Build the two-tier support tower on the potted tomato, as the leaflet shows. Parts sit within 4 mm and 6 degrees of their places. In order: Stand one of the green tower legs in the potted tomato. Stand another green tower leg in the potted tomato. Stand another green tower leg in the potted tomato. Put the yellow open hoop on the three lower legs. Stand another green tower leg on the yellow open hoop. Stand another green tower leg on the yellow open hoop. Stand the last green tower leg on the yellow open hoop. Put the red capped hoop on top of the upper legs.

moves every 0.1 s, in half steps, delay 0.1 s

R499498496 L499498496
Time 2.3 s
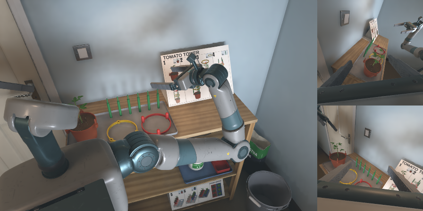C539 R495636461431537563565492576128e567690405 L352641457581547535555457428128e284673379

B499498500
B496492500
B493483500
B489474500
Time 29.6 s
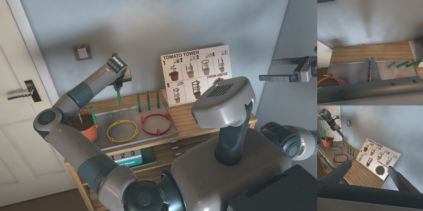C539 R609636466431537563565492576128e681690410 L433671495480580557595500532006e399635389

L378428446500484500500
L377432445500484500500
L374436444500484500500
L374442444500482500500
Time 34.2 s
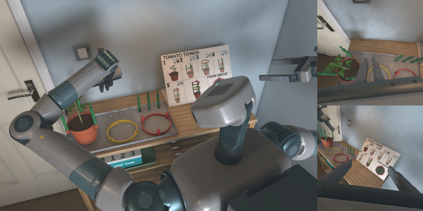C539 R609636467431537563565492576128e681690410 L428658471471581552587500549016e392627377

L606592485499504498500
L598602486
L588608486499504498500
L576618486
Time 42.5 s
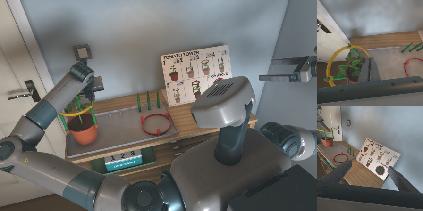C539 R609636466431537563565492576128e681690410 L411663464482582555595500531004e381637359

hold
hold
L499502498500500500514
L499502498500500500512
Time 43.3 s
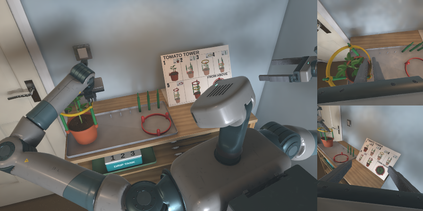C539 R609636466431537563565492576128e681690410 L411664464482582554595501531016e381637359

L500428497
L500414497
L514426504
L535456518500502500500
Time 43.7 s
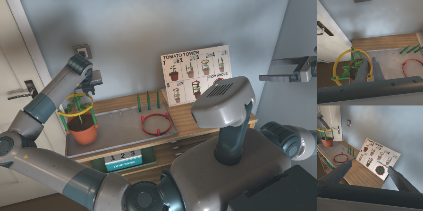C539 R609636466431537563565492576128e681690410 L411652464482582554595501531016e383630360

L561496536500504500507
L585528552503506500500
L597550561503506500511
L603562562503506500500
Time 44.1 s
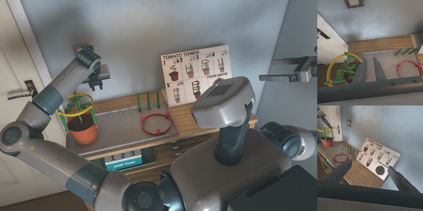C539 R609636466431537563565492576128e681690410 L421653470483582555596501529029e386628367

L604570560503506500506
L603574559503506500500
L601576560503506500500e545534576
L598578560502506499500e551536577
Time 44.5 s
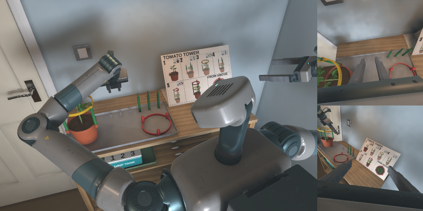C539 R609636467431537563565492576128e681690410 L440665482485581556597501525035e395634384

L597580558502506499500e554534575
L596584557502508499500
L587582551503506500503
L571576541503506500500
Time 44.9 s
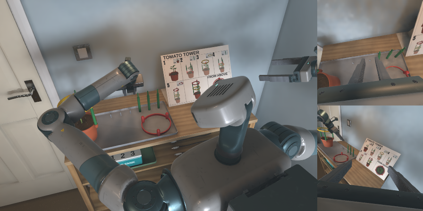C539 R609636467431537563565492576128e681690410 L455679491487581557598500522038e403640395

L550558527
L527534514
L511514504
hold
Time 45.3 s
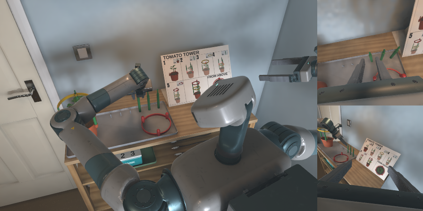C539 R609636467431537563565492576128e681690410 L462687495488581558598501520038e407644400

hold
hold
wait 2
L496518511502500499500
L493538526
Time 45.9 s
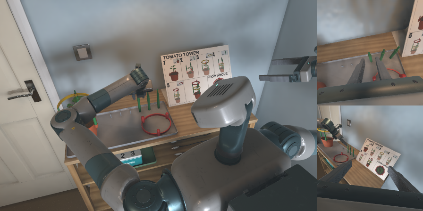C539 R609636466431537563565492576128e681690410 L462687496488580558598500520038e408645400

L490554536
L488556540
L491548533
L494536525
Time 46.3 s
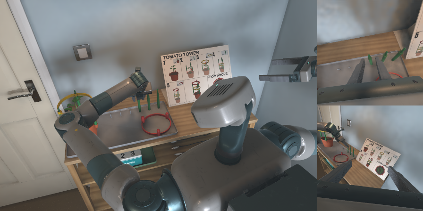C539 R609636467431537563565492576128e681690410 L460696502488580558598500520038e410651402

L496522514
hold
hold
L499498498502500499462
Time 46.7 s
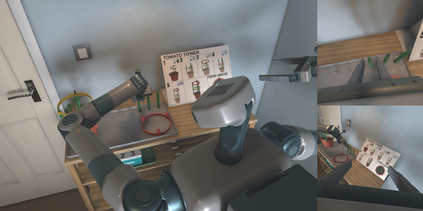C539 R609636467431537563565492576128e681690410 L460699504488580558598500520038e410652402

hold
hold
hold
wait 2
L500468497
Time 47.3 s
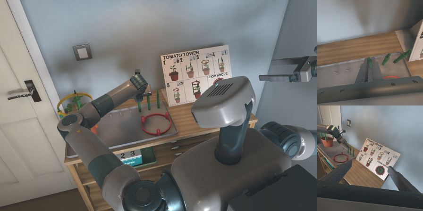C539 R609636467431537563565492576128e681690410 L460699504489580559598499520013e410653402

L499436496
L495398494
L488378489
L475368479500496500500e495418491
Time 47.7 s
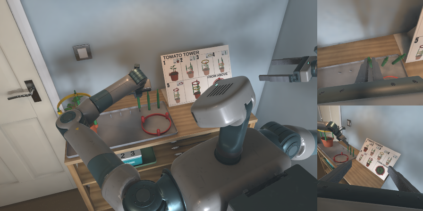C539 R609636467431537563565492576128e681690410 L460689504489580559598499520013e410649402

L462366469500494500500
L448372460500490500500
L437380450500490500500
L427388443500486500500
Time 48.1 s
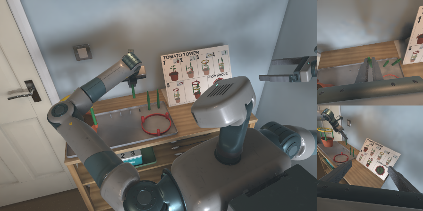C539 R609636466431537563565492576128e681690410 L452666498486580558597499524013e407633398

L419394437500486500500
L411404433500484500500
L407410428498484501500
L403418426498482501500
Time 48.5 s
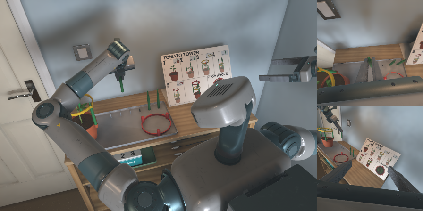C539 R609636466431537563565492576128e681690410 L439650488481580557595499532013e400625388

L401422423500482500500
L398430420500482500500
L394436418500482500500
L393442417500480500500
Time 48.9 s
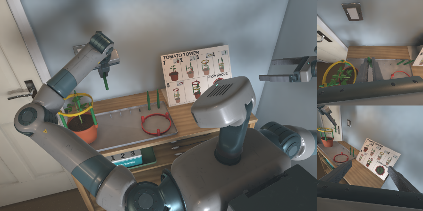C539 R609636466431537563565492576128e681690410 L425640478476580556592499540013e395621380

L392446415500480500500e465478423
L389454415500480500500
L386458412500480500500
L386468412500480500500
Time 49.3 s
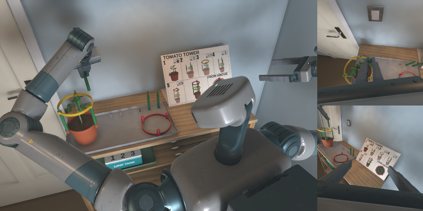C539 R609636466431537563565492576128e681690410 L405631463470580552586499551013e387618364

L385476410500480500500
L386492412498480501500
L392506415498480501500
L411528430500484500500
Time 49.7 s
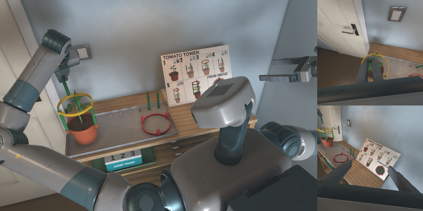C539 R609636466431537563565492576128e681690410 L386628449464580549580499560013e382620351

L437542450500488500500
L466538471
hold
hold
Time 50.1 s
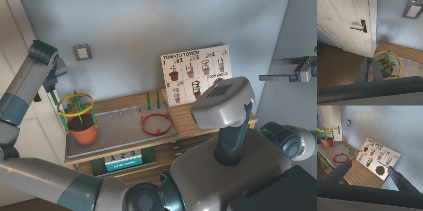C539 R609635466431537563565492576128e681690410 L378634443462580547577499564013e379624344

L500500497
hold
hold
L502506499
L502512499497500500500
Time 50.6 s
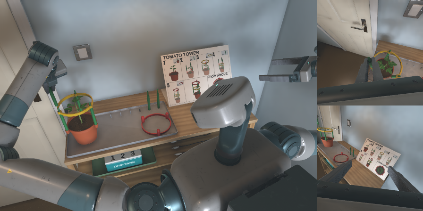C539 R609636466431537563565492576128e681690410 L378634443462580547577499564013e379624344

L502518499
L502520499
L500524497
L500526497
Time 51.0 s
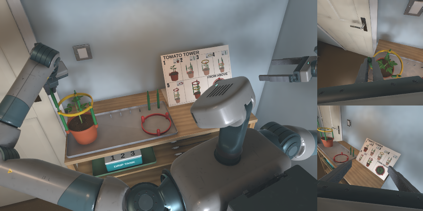C539 R609636466431537563565492576128e681690410 L378637443462581545577500564013e379625344

L500528497
L500526497
L500518497
hold
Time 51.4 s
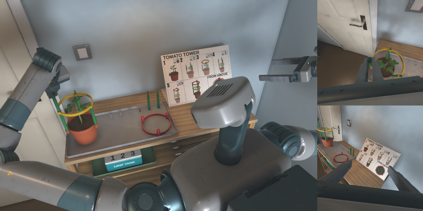C539 R609636466431537563565492576128e681690410 L378641443462581545577500564013e378628343

L500502497
hold
hold
L499500498500500500514
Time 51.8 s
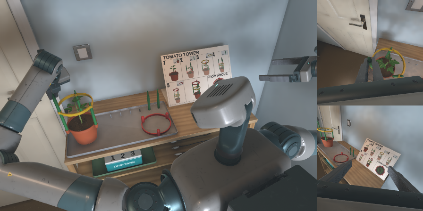C539 R609636466431537563565492576128e681690410 L378642443462580546577500564013e378628343

L499500498500500500510e500494497
hold
L499498496
L502482496
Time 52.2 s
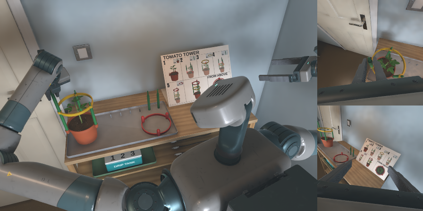C539 R609636466431537563565492576128e681690410 L378643443462580546577500564023e378627342

L500454497
L502422499
L502400499
L514400504500502500500
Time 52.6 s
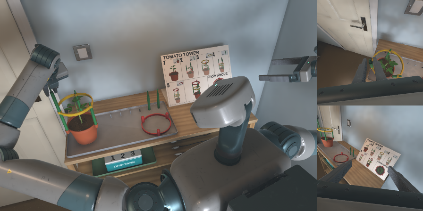C539 R609636466431537563565492576128e681690410 L378633443462580546577500564023e379623344

L532420515500504500500
L560454531500510500503
L587488548501514502500
L606518559501518502503
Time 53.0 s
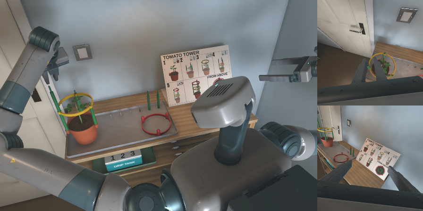C539 R609635466431537563565492576128e681690410 L384624447464581547579500562026e382618349

L615538564503520500500e519504559
L615550564503520500500e518512558
L614558563503520500500e519514559
L613564561503520500504
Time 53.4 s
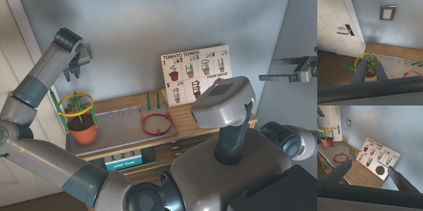C539 R609636466431537563565492576128e681690410 L405631459469580552585500552027e386618361

L610568561502520499500
L610570561502520499500
L608570559502520499500
L607572558502520499504
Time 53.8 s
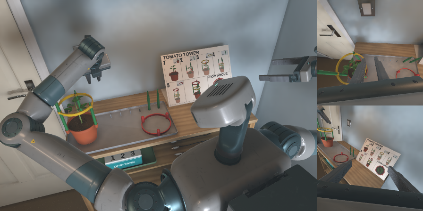C539 R609636467431537563565492576128e681690410 L420641468474579555590500544031e389621369

L606574556503518500500
L606576556501518502500
L606576556503518500500
L603578556502518499500e541538567
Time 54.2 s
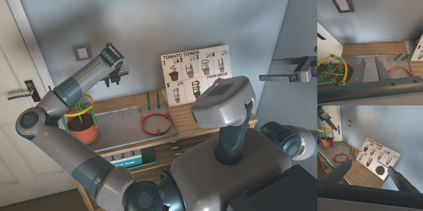C539 R609636466431537563565492576128e681690410 L438653477479579558594500534035e394626380

L603580556502518499500e545536566
L602582554502518499503
L601582553503518500500
L599584551503518500500
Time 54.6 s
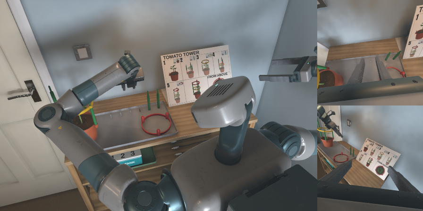C539 R609636467431537563565492576128e681690410 L457668488485579560597500524038e403634394

L597586551503518500500
L587586546503516500500
L572582540503514500500
L551562526
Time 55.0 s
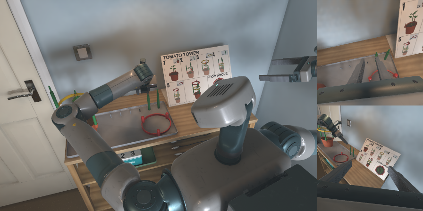C539 R609636467431537563565492576128e681690410 L471682496491578562599500515038e411643403

L527538512500506500500
hold
hold
L500498497
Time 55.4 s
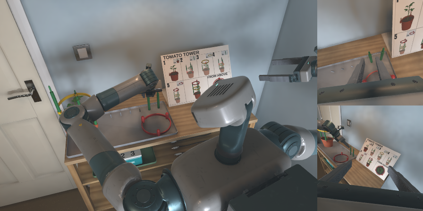C539 R609636466431537563565492576128e681690410 L475687498492578562599500512038e413646405

hold
L498500501
L497516512502500499500
L494536528
L493552539
L494554543
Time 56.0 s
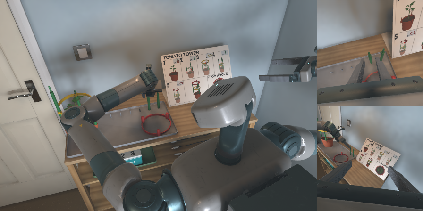C539 R609636466431537563565492576128e681690410 L474690501492578562599500512038e415649406

L496546537
L497534528
L496520514
hold
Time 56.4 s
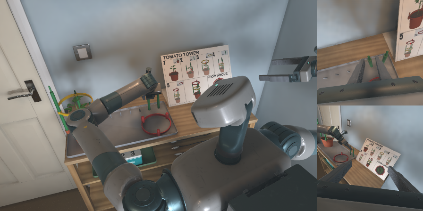C539 R609636467431537563565492576128e681690410 L474698507492578562599500512038e417652407

hold
L500498497503500500462
L500498497
hold
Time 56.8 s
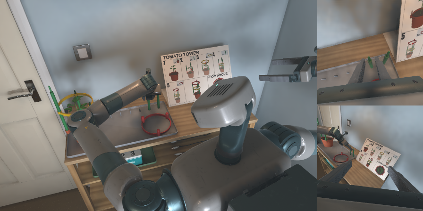C539 R609636466431537563565492576128e681690410 L474699508492578563599500512013e417654408

L499498498500500500500
hold
hold
hold
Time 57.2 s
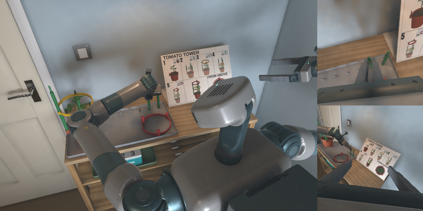C539 R609636466431537563565492576128e681690410 L474699508492578563599500512013e417653408

L500470497e501480502
L498442497e501460504
L484418492500498500500
L465412485500494500500
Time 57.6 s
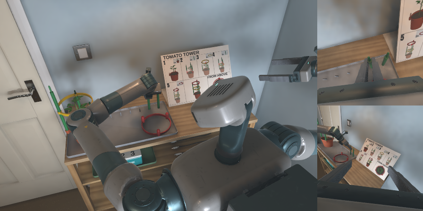C539 R609636467431537563565492576128e681690410 L474696508492578563599500512013e417651408

L436412474500490500500
L411412466500488500500
L396410460500486500500
L388412456500484500500
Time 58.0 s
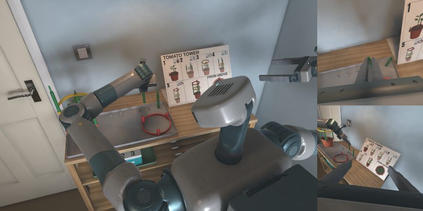C539 R609636467431537563565492576128e681690410 L466682505490577562599500517013e413643404

L387412454500484500500
L386414456500484500500
L383416455500484500500
L383418455500484500500e457456440
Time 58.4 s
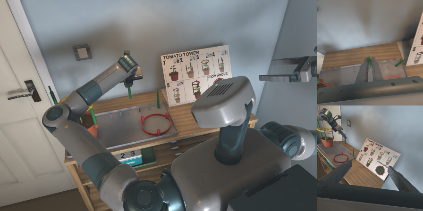C539 R609636466431537563565492576128e681690410 L448668498485577561597500525013e404636395

L381418454500484500500
L383420452500484500500
L383422452500482500500
L381422454500482500500
